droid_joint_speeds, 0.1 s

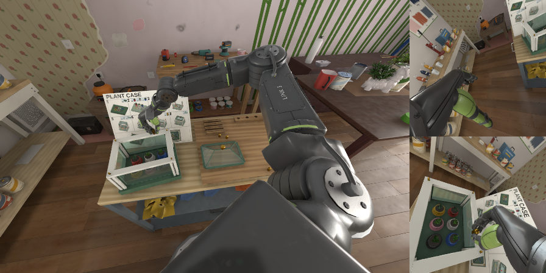R joints 106 42 -116 97 88 -39 21, 548 -138 204, -1 -1 -100, 80 60 -1, 8, tips 15 35 124, 24 58 125, 6 58 125, -10 41 60, -21 40 54. L joints 69 124 -49 132 105 -63 15, 279 426 345, 0 0 -100, -100 0 0, 96, tips 15 12 123, 21 -106 124, 4 -106 125, -13 -107 122, -28 -104 102. Torso joints 458. Base. Head -39 48. Camera 83 -48 626, 53 -42 -74, -63 -78 0

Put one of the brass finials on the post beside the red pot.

[-0.09, -0.78, 0.03, -0.73, 0.25, 0.02, 0.02, 1.00, 0.000, 0.000, 0.000, 0.000, 0.000, 0.000, 0.000, 0.000, 0.000, 0.000, 0.000, 0.000, 0.000, 0.000, 0.000, 0.00, -0.01, 0.04, -0.02, 0.02, -0.03, 0.00, 0.00, 0.000, 0.000, 0.000, 0.000, 0.000, 0.000, 0.000, 0.000, 0.000, 0.000, 0.000, 0.000, 0.000, 0.000, 0.000, -0.010, 0.000, 0.000, 0.00, 0.00, 0.00]
